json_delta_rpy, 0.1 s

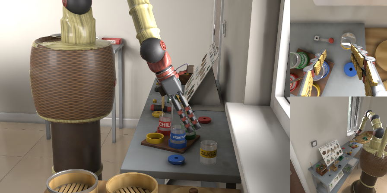R 541 -545 133, 49 0 -87, 1 -100 0, 66. Camera 472 -1832 603, -7 96 -29, 100 7 1

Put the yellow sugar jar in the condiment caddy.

{"arm": {"position": {"x": 4.0, "y": -4.3, "z": 0.3}, "rotation": {"roll": -0.2, "pitch": -0.6, "yaw": -3.6}}}
